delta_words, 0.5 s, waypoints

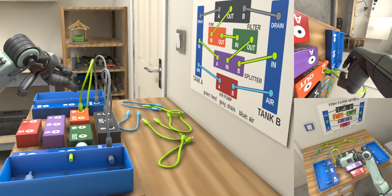R -238 234 1022, 69 57 45, -53 -2 85, 6, tips 22 38 128, 24 74 130, 8 52 90, -13 49 79. Base. Camera 371, 0 25 97, 100 0 0

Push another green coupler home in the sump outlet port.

R right 4 down 23 away 32 tipnear 8 cw 31 tipright 2t500499500i500500500m500500500r500500500 B500500500
